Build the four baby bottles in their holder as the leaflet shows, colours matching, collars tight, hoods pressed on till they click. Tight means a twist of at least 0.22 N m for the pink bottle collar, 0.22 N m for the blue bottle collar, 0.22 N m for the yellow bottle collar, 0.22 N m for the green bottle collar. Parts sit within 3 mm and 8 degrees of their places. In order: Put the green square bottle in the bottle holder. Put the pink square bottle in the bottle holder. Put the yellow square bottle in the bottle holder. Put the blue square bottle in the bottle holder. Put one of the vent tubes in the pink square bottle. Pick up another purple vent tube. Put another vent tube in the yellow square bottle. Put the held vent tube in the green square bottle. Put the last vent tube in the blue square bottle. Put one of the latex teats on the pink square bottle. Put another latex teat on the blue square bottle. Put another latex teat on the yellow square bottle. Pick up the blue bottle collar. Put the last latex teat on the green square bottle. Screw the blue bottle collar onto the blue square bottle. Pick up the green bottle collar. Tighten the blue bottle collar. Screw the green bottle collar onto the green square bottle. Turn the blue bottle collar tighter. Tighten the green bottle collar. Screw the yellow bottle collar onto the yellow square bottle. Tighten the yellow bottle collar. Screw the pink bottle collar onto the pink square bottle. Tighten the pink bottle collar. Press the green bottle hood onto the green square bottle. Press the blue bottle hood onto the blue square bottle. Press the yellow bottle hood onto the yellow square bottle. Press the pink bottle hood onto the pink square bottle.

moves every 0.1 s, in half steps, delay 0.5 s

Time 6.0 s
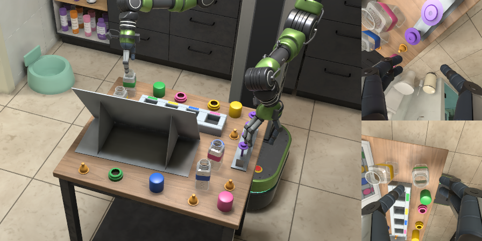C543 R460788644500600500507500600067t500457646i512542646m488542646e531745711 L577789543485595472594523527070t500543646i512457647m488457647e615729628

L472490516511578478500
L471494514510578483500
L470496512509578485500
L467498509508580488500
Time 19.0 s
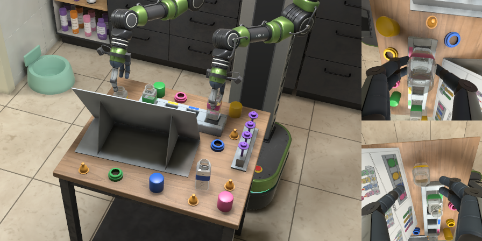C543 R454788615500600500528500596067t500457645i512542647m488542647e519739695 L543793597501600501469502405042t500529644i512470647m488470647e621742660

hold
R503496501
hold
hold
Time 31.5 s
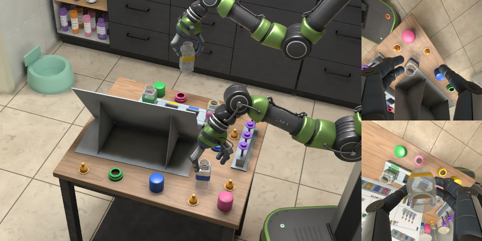C543 R516764631501600500597499524042t500471644i512530646m488530646e612737614 L531776503500600500413500451068t500543645i512458647m488458647e630741498

hold
hold
hold
hold
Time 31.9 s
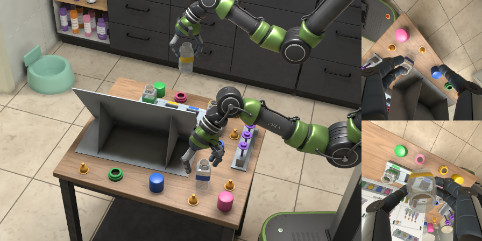C543 R516764630501600500598499521042t500471644i512530646m488530646e611737610 L526776502500600500411500454068t500543645i512458647m488458647e625741494

hold
hold
hold
hold
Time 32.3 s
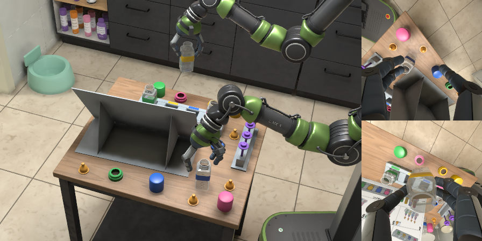C543 R516764631500600500598500521042t500471644i512530646m488530646e611737610 L527775503500600500411500454068t500543645i512458647m488458647e625741494

hold
R490498479500486500500 L502498504500484502500
R479502460500470500500 L503498510502466506500
R467508441500452500500 L501498518503446510500
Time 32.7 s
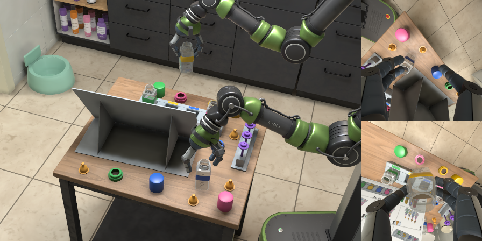C543 R516764630500600500598500521042t500471644i512530646m488530646e611737610 L527776503500600500411500454068t500543645i512458647m488458647e625741494

R461520433500438500500 L498498520507434517500
R459532431500430500500 L494496520510430523500
R463546437500426500500 L493496517512430527500
R468560445500424500500 L491496517516432529500
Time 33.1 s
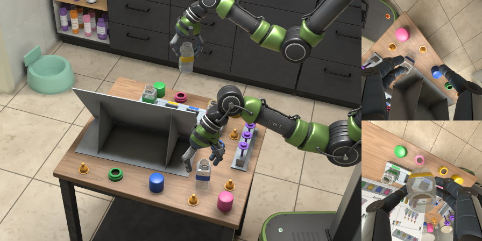C543 R515764630501600500597499522042t500471644i512530646m488530646e611737610 L527776503500600500412500452068t500543645i512458647m488458647e625741494

R476574454500424500500 L491496517520434530500
R483586467500428500500 L491498517524436530500
R490592475500436500500 L491498517526436528500
R495586486500452500500 L489500515530438526500
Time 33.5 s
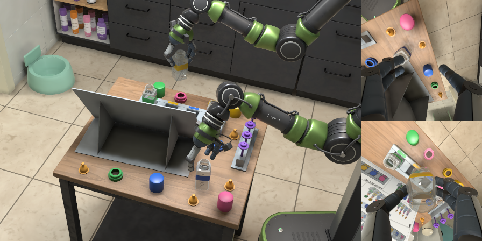C543 R509767619501600501585499553042t500471644i512530646m488530646e605734609 L526775506490600502435495424068t500543645i512458647m488458647e624741496

R499568492500468500500 L489500515534438527500
R500540498500484502500 L491500515538438525500
L493500515540438521500
L493502515543438517500
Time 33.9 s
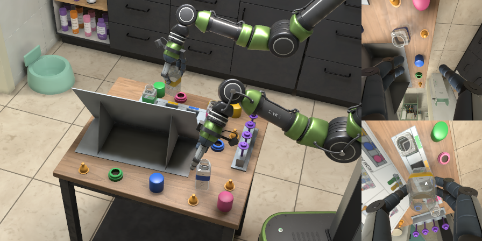C543 R504780611501600502553498585042t500471644i512530646m488530646e597730608 L524775510472596505471497404068t500543645i512458647m488458647e625741497

L493504515547436514500
R502498498 L493504515549436510500
L495504516552438506500
L497504516554438502500
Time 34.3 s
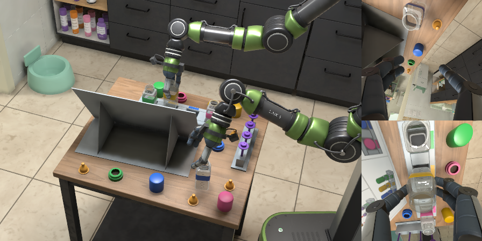C543 R503793609501600502532498595042t500471644i512530646m488530646e592727609 L521775513454588509508514401068t500543645i512458647m488458647e626741498

L499506514554438498500
L503506514555438492500
L505506514555438488500
L505506514555438486500
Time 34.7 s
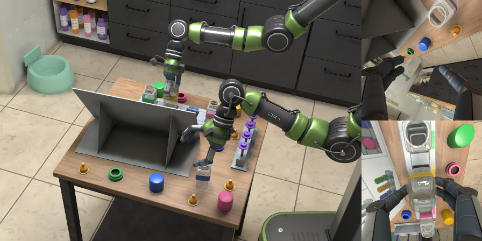C543 R503793609501600502531498595042t500471644i512530646m488530646e592727609 L519776516442580512540541418068t500543645i512458647m488458647e625741497

L505504514555438486500
L507504513553438484500
L509504511552438482500
L513506509548438476500
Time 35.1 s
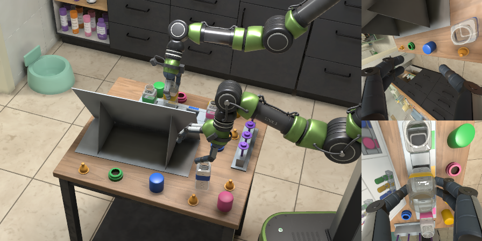C543 R503794609501600502531498595042t500471644i512530646m488530646e593727609 L518777519437576514565562455068t500543645i512458647m488458647e624741496

L515508509542438471500
L517508507537440465500
L520508506531442460500
L522508504525446458500
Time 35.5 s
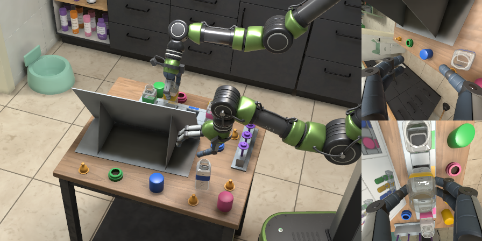C543 R503794609501600502531498595042t500471644i512530646m488530646e593727609 L519778522438577515578563504068t500543645i512458647m488458647e623740495

L522510502519448457500
L524512500513448457500
L522512500509446457500
L522512500505446456500
